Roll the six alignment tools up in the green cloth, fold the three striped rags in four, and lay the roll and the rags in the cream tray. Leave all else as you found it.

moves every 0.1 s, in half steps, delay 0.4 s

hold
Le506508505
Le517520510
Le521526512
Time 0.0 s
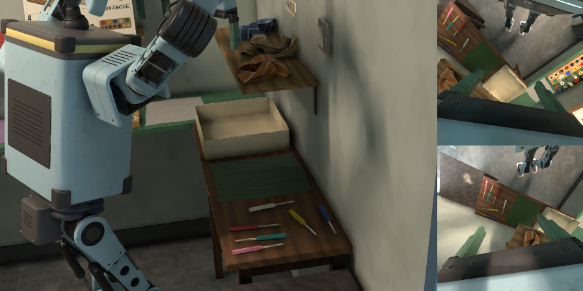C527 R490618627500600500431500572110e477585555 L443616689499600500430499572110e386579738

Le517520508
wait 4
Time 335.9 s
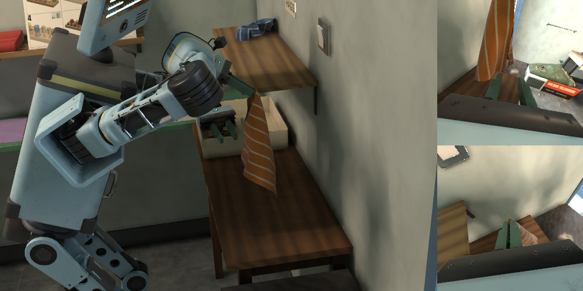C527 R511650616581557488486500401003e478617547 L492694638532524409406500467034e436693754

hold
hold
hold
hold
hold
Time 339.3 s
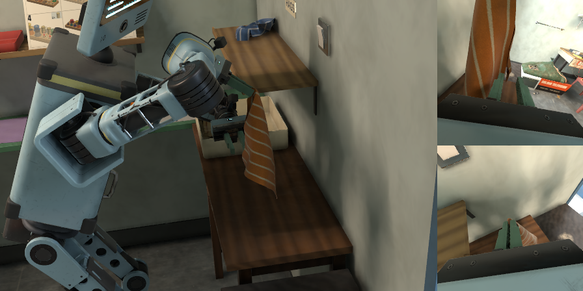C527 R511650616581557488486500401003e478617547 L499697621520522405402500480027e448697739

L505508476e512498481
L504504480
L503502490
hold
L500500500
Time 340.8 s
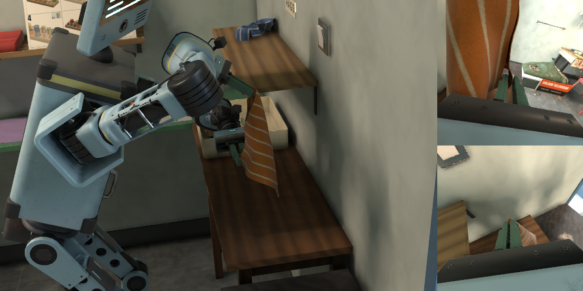C527 R511650616581557488486500401003e478617547 L501701613520522405402500480009e452698732

hold
L502500500
hold
hold
hold
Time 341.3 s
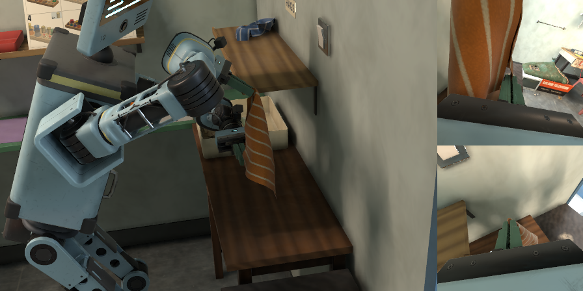C527 R511650616581557488486500401003e478617547 L502700613520522405402500480002e452698731

hold
hold
hold
hold
hold
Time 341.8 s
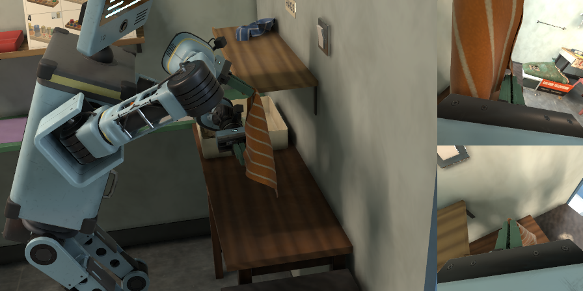C527 R511650616581557488486500401003e478617547 L502701613520522405402500480002e452698731

hold
hold
hold
hold
R497502494500494502500 L495500508504500500500
R492502485502486504500 L488502517510502503500
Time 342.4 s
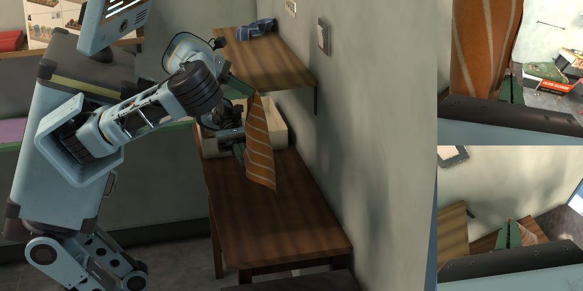C527 R511650616581557488486500401003e478617547 L502701613520522405402500480002e452698731

R485504476501476506500 L483502524515502506500
R479506471499468508500 L477502530517504506500
R479508471499466508500e465522416 L476500532520504504500
R479510473499466506500 L478500532522502504500
R479510473499466506500 L479498530522502504500
R481510474497468508500 L477498530522502502500
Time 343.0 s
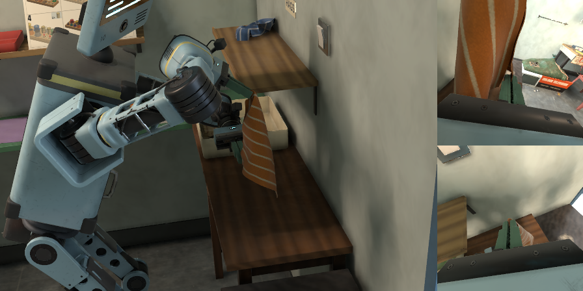C527 R508651613580560499499500400003e475620535 L500701617518530407402499481002e452693736

R483512476497468510500 L479498528522502500500
R482516478495468509500 L481496528524502501500
R483516476495466508500 L481494528524502501500
R483518474497466508500 L479490528524502499500
R483520476497466510500 L479488526527502497500
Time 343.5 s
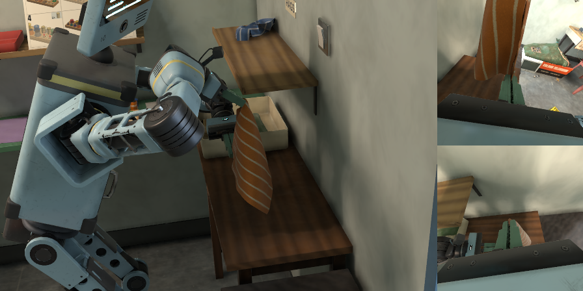C527 R503653605572565523530500405003e464629515 L493701625515549414402500483002e453685743

R483524476495466509500 L481488528529502495500e513448506
R484524478493466507500 L483486528529502495500
R484526480493466507500 L483484526527500495500
R484524484491466507500 L483486522525500495500
R483524486489468507500 L486484519525498497500
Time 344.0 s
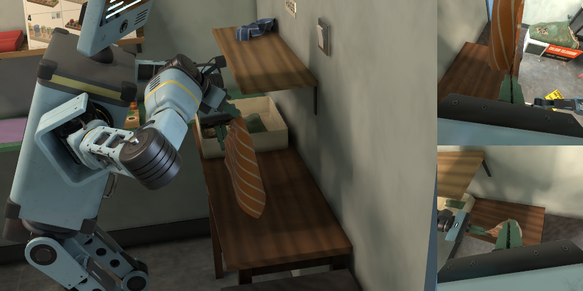C527 R498658599556572542559501419003e452638503 L488698633515567428401505485002e456673745

R485524492489470505500 L488484517523498497500
R485524494488470503500 L490484515521498496500
R486524496486470502500e504498502 L490484513520498498500e509480493
R486524496484470500500 L490482513520496498500e514460483
R488524497484470500500e512498503 L491482511520496498500
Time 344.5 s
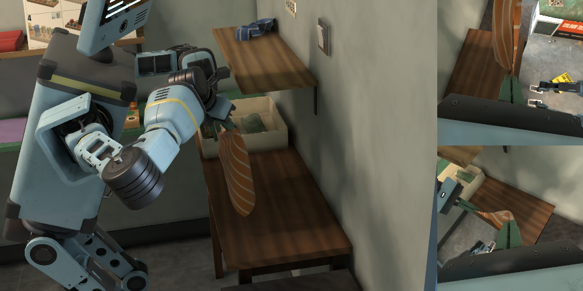C527 R493665595536578551581501441003e446643498 L484694639519582446402513486002e459662743

R486526496484470500500e513498506 L491486511518496498500
R488522497484470496500 L493480511517498496500
R490526497482472496500 L491484511518498498500
R491524495482472496500 L493480509518496498500
R491524495481470494500 L493482507516496498500
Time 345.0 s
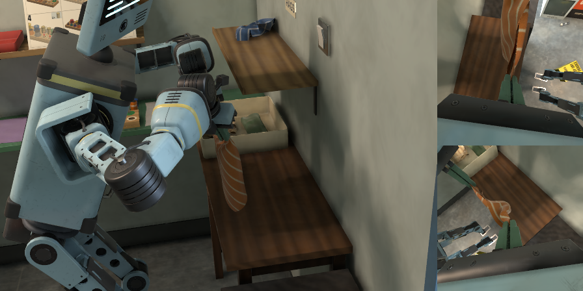C527 R489671594521585548594495466003e448643500 L481689643522590463403518487002e463652739

R492524495479470492500 L495482508514496498500
R494522495479472492500 L495482506514496500500
R496518498485476494500 L497486506512498499500
R498514498489484495500 L498492502508500499500
R498508498492492497500 L500496502
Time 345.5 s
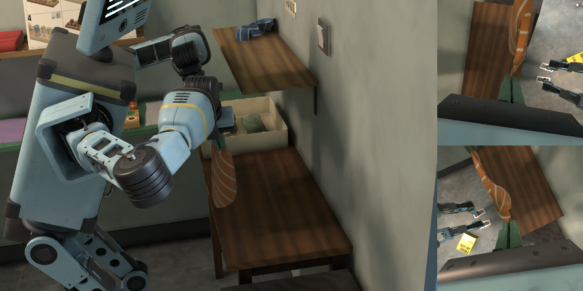C527 R487678593514592538599487495003e453643502 L479685645525594478403523487002e465644734

L500498502
hold
hold
hold
hold
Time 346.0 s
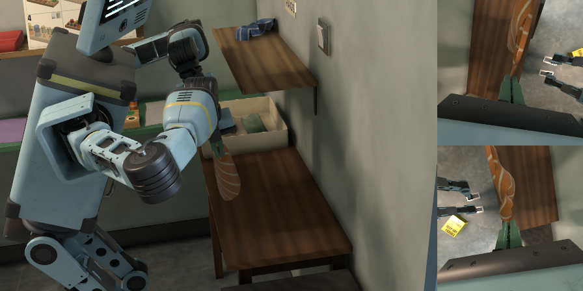C527 R486682592513595529598483513003e456643504 L479682646526596486404524487002e466640731

hold
hold
hold
hold
hold
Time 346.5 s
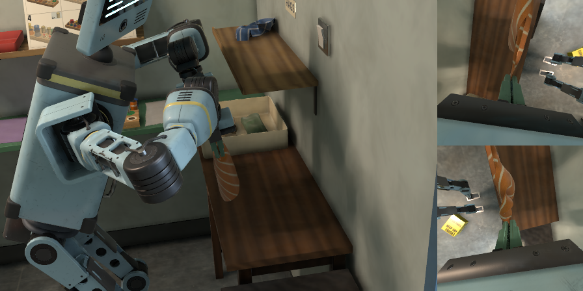C527 R486682592513595529598483513003e456643504 L479682646526595485404524488002e466640731

hold
hold
hold
hold
hold
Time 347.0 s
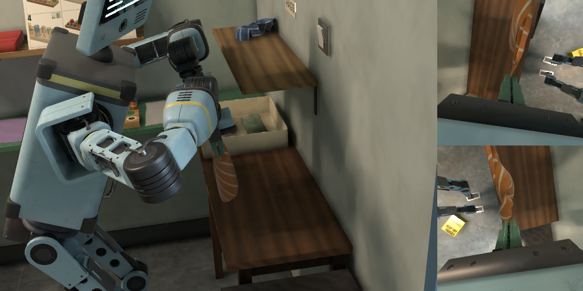C527 R486682592513595529598483513003e456643504 L479682646526595485404524488002e466640731

hold
hold
hold
hold
hold
hold
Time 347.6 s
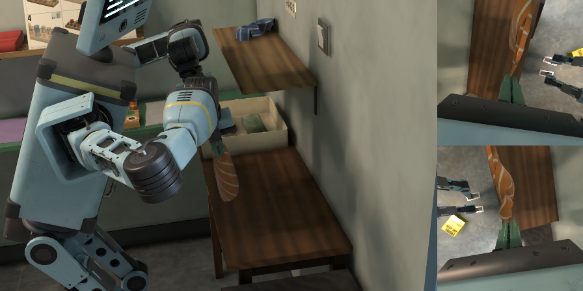C527 R486682592513595529598483513003e456643504 L479682646526595485404524487002e466640731

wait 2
R500500500503522506500
R500500500507546513500e496492498
R500500498510568521500
R500500498511584525500
R500502500513594530500
R500498500513596530500e500490500
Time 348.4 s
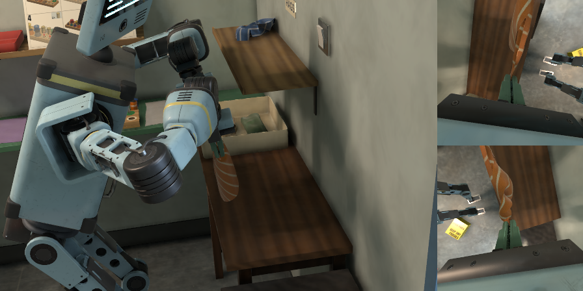C527 R486682592513595530599488496003e455642504 L479682646526595485404524488002e466640731

R500498500513596530500
R500500500513596530500
R500500500515598530500
R500500498515598530500e496494498
R500500498513598530500
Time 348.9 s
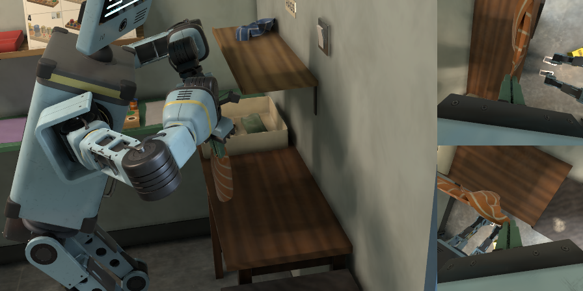C527 R486682592513595529562516423003e455641504 L479682646526596485404524487002e466640731

R500500500513598530500 L500500500
R500502500513598530500e498494500 Le500498500
R500500500515596528500
R500498500513592528500
R500498498511588527500
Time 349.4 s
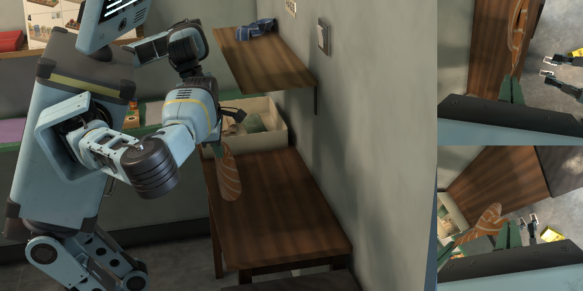C527 R486682592513595529471532410003e455640504 L479682646526595485404524487002e466640731

R500500498509572523500e498492502
R500502498508556517500
R500500498505538511500
R500500498503526506500
R500500500502514504500
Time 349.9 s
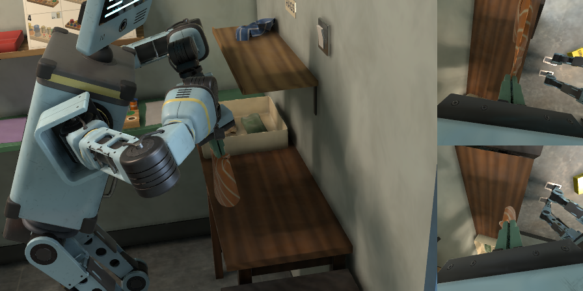C527 R486682592513595530409523465003e454639504 L479682646526595485404524488002e466640731

R500500500
hold
hold
hold
hold
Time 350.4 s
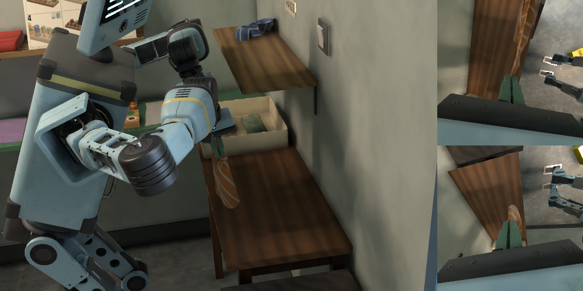C527 R486682592513595530403518486003e454639504 L479682646526595485404524488002e466640731

hold
hold
hold
hold
hold
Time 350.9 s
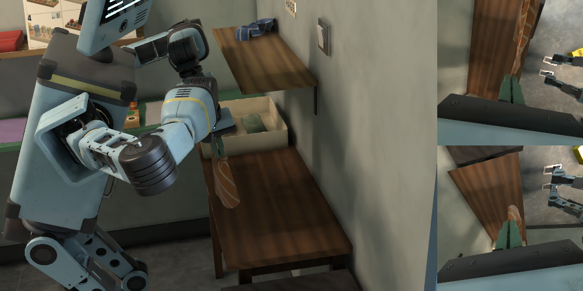C527 R486682592513595530403518486003e454639504 L479682646526595485404524488002e466640731

hold
hold
hold
R511500495500502500500 L498500496498494504500
R523500491500504502500 L497500490495486508500
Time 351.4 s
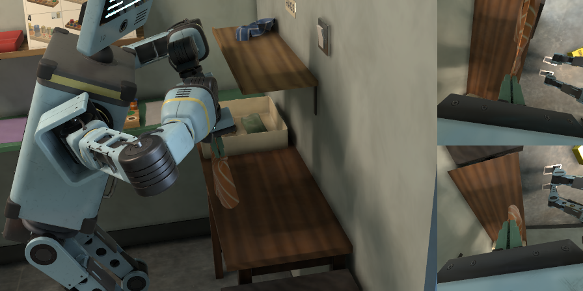C527 R486682592513595530403518486003e454639504 L479682646526595485404524488002e466640731

R538502488502506504500 L496500483493478511500
R548502487502506504500 L497500477488474515500
R552500486502508502500 L497500473486472515500
R552500488502510502500 L497500472488470515500
R549500489502510504500 L498498468488470513500
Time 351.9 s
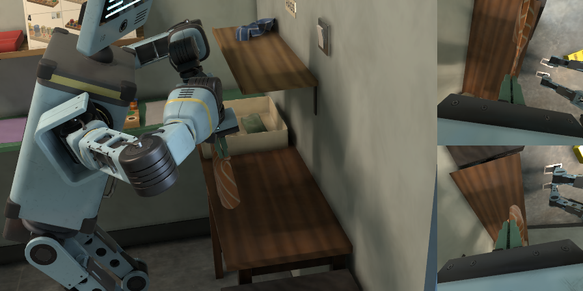C527 R490682591512595530402516488003e455639504 L478682644522596485404519478002e467640729

R549500489502510504500e513496513 L500498468488470513500
R551500494502512504500e515494512 L500500466491470511500
R551500496504512504500e519496514 L502500464491468509500
R549502497504512504500e520500516 L502500462491468507500
R548500499504512502500e520498516 L504498460493468505500
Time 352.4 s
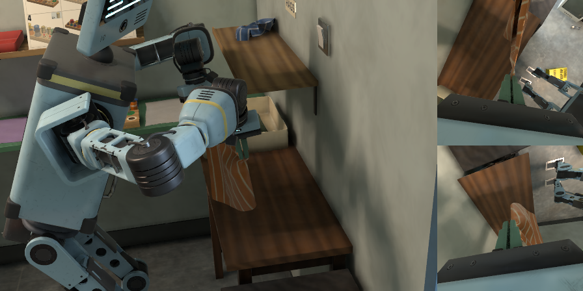C527 R504682588511594532401513497003e458640506 L478682636515597479413503451002e469642724

R548498503502512502500e522494521 L507498458494468503500
R550498504504514504500 L507500455494466503500
R550500504503516506500 L508500451494466503500
R548502503504516504500 L510500449494466503500
R546500503504516504500 L510500449494466503500
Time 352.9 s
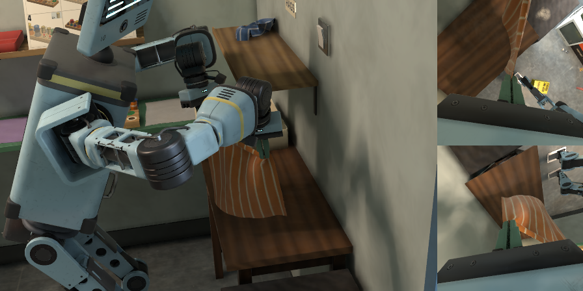C527 R518682588511594533401508508003e463639511 L479682626515596477431494428002e472642715

R544500505504516504500 L510500449496466504500
R540500506503516506500 L510498449496468504500
R538500506503516506500 L512498449494468503500
R538500506506516505500 L514500449494468503500
R535500508506516505500 L516500449495468506500
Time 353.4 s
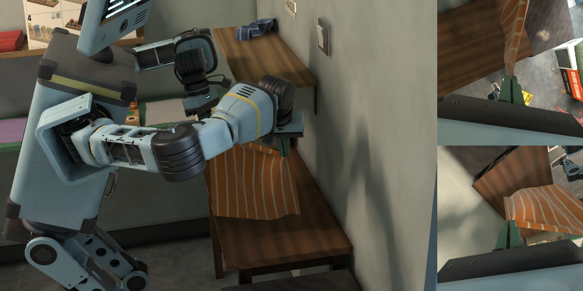C527 R530682589510593535403502523003e469639518 L481682612519596478458488410002e473640701

R531500508504516504500 L520500450495468506500
R529500509503516506500 L522500450495470506500
R529500509503516506500 L521500454495474506500
R527500509504516504500 L513500471498484504500
R515500506504510502500 L505500491
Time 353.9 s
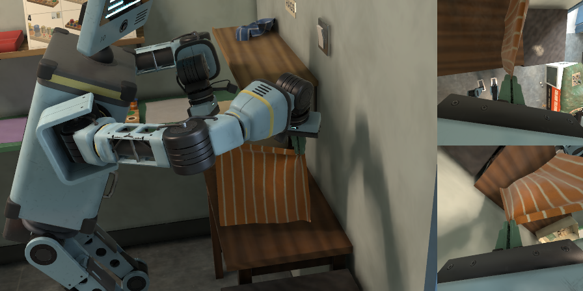C527 R540682591510592537407495537003e474639524 L485682598521596480487483402002e473639686

R506500503
hold
hold
hold
hold
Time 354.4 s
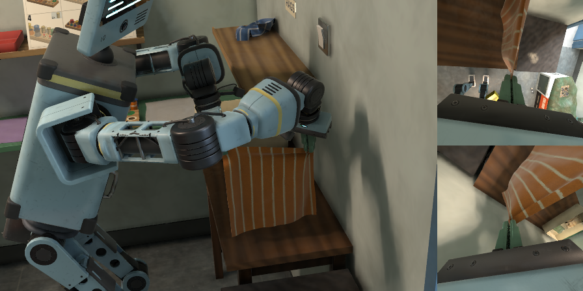C527 R545682592510592539412490546003e477639528 L489682592521596481501481402002e471639679

hold
hold
hold
hold
hold
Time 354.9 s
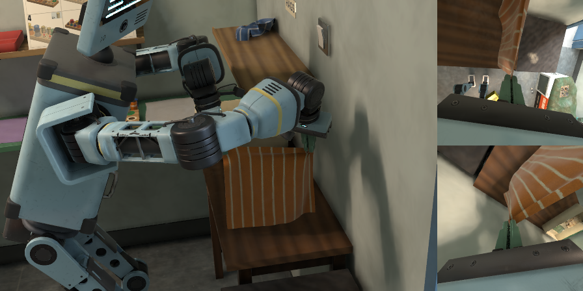C527 R545682592510592539412490546003e477639528 L489682592521596481501481402002e471639679

hold
hold
hold
hold
hold
